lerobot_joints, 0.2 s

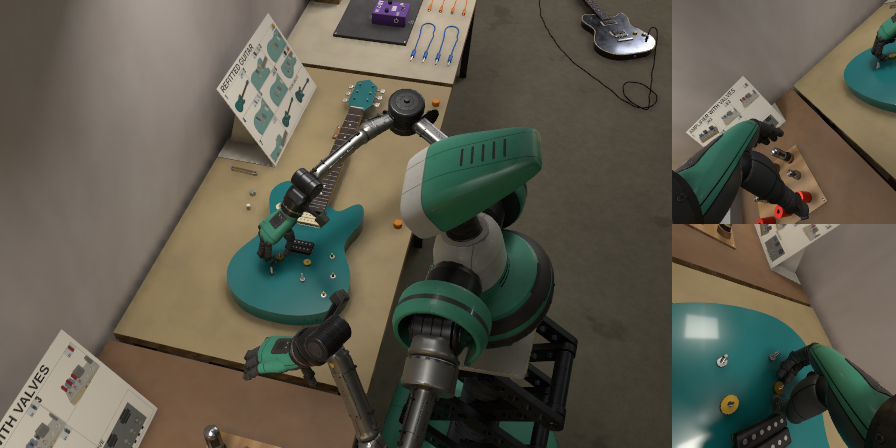R joints 119 35 -105 103 88 -46 17, 550 5 59, 2 -2 -100, 60 80 -1, 25, tips 16 27 124, 24 67 125, 6 66 125, -10 40 65, -22 39 59. L joints 0 70 73 128 92 -113 20, 337 416 259, 0 0 -100, -100 0 0, 96, tips 15 12 123, 21 -106 124, 4 -106 125, -13 -107 122, -28 -104 102. Torso joints 144. Base. Camera -24 992 1400, 26 -62 -74, -93 -36 -3
{"right_j1.pos": 119.2, "right_j2.pos": 35.0, "right_j3.pos": -105.4, "right_j4.pos": 102.5, "right_j5.pos": 88.0, "right_j6.pos": -45.6, "right_j7.pos": 17.2, "right_grip.pos": 26, "right_thumb_x.pos": 15.5, "right_thumb_y.pos": 26.9, "right_thumb_z.pos": 124.0, "right_index_x.pos": 23.5, "right_index_y.pos": 67.2, "right_index_z.pos": 124.9, "right_middle_x.pos": 6.3, "right_middle_y.pos": 66.0, "right_middle_z.pos": 124.6, "right_ring_x.pos": -9.9, "right_ring_y.pos": 40.2, "right_ring_z.pos": 64.7, "right_little_x.pos": -21.6, "right_little_y.pos": 39.5, "right_little_z.pos": 58.7, "left_j1.pos": 0.1, "left_j2.pos": 69.9, "left_j3.pos": 73.0, "left_j4.pos": 127.6, "left_j5.pos": 91.8, "left_j6.pos": -112.6, "left_j7.pos": 19.8, "left_grip.pos": 100, "left_thumb_x.pos": 15.0, "left_thumb_y.pos": 12.0, "left_thumb_z.pos": 123.1, "left_index_x.pos": 21.1, "left_index_y.pos": -105.7, "left_index_z.pos": 124.2, "left_middle_x.pos": 4.0, "left_middle_y.pos": -106.2, "left_middle_z.pos": 125.3, "left_ring_x.pos": -12.5, "left_ring_y.pos": -106.9, "left_ring_z.pos": 121.5, "left_little_x.pos": -28.2, "left_little_y.pos": -104.4, "left_little_z.pos": 102.2, "t1.pos": 143.8, "forward.pos": 0.0, "left.pos": 0.0, "turn_left.pos": 0.0}

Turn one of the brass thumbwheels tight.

{"right_j1.pos": 109.8, "right_j2.pos": 34.0, "right_j3.pos": -95.0, "right_j4.pos": 92.9, "right_j5.pos": 105.6, "right_j6.pos": -53.1, "right_j7.pos": -21.4, "right_grip.pos": 15, "right_thumb_x.pos": 16.0, "right_thumb_y.pos": 34.0, "right_thumb_z.pos": 122.3, "right_index_x.pos": 23.6, "right_index_y.pos": 63.4, "right_index_z.pos": 123.8, "right_middle_x.pos": 6.3, "right_middle_y.pos": 63.0, "right_middle_z.pos": 123.9, "right_ring_x.pos": -9.8, "right_ring_y.pos": 39.8, "right_ring_z.pos": 61.4, "right_little_x.pos": -20.5, "right_little_y.pos": 39.4, "right_little_z.pos": 55.8, "left_j1.pos": 0.2, "left_j2.pos": 70.1, "left_j3.pos": 73.1, "left_j4.pos": 127.4, "left_j5.pos": 92.0, "left_j6.pos": -112.7, "left_j7.pos": 19.8, "left_grip.pos": 100, "left_thumb_x.pos": 15.0, "left_thumb_y.pos": 12.0, "left_thumb_z.pos": 123.1, "left_index_x.pos": 21.1, "left_index_y.pos": -105.7, "left_index_z.pos": 124.2, "left_middle_x.pos": 4.0, "left_middle_y.pos": -106.2, "left_middle_z.pos": 125.3, "left_ring_x.pos": -12.5, "left_ring_y.pos": -106.9, "left_ring_z.pos": 121.5, "left_little_x.pos": -28.1, "left_little_y.pos": -104.4, "left_little_z.pos": 102.2, "t1.pos": 142.3, "forward.pos": 0.0, "left.pos": 0.0, "turn_left.pos": 0.0}
